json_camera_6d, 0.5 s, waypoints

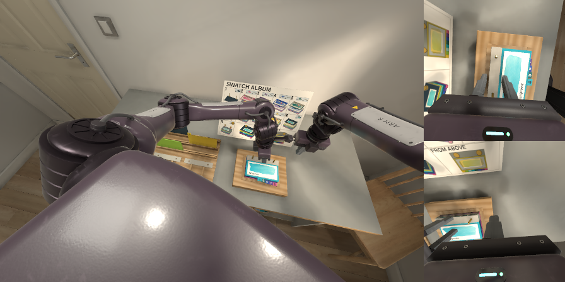R 383 46 673, 1 52 85, 98 17 -11, 0. L 244 74 714, 26 55 79, -20 83 -51, 34. Base. Head 39 58. Camera 752, 0 -52 -85
{"right": {"position": [0.383, 0.046, 0.673], "rotation": [0.207, -0.836, 0.508, 0.978, 0.173, -0.115], "gripper": 0.000}, "left": {"position": [0.244, 0.074, 0.714], "rotation": [0.945, 0.027, -0.326, -0.201, 0.834, -0.514], "gripper": 0.034}, "base": [0.000, 0.000, 0.000], "head": [0.674, 1.014]}

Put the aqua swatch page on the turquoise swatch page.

{"right": {"position": [0.383, 0.046, 0.673], "rotation": [0.207, -0.836, 0.508, 0.978, 0.173, -0.116], "gripper": 0.000}, "left": {"position": [0.147, 0.038, 0.691], "rotation": [0.946, 0.028, -0.324, -0.201, 0.833, -0.516], "gripper": 0.031}, "base": [0.000, 0.000, 0.000], "head": [0.674, 1.014]}
